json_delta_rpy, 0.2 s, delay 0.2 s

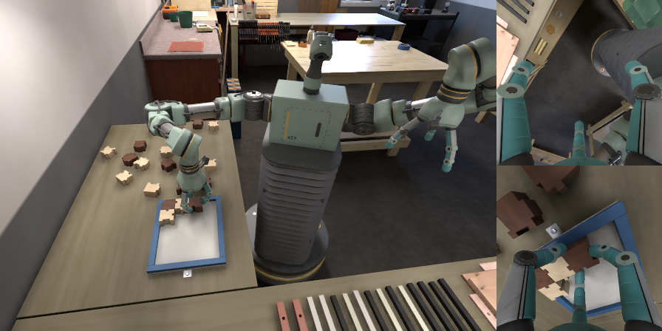R 439 -334 40, 0 -1 -100, 65 76 -1, 43, tips 0 -31 147, 22 12 146, -28 17 147. L 317 311 291, 0 0 -100, 0 -100 0, 142, tips 0 82 147, 71 -41 147, -71 -41 147. Base. Camera 982 -50 703, -75 -14 -64, -21 98 3

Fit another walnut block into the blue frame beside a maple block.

{"right": {"position": {"x": 0.3, "y": -0.1, "z": 3.0}, "grip": 0.31, "thumb": {"thumb_x": 0.0, "thumb_y": -8.3, "thumb_z": 2.0}, "index": {"index_x": 5.1, "index_y": 4.0, "index_z": 1.1}, "middle": {"middle_x": -9.1, "middle_y": 9.1, "middle_z": 2.1}}, "left": {"position": {"x": 0.3, "y": 0.0, "z": -0.1}}}
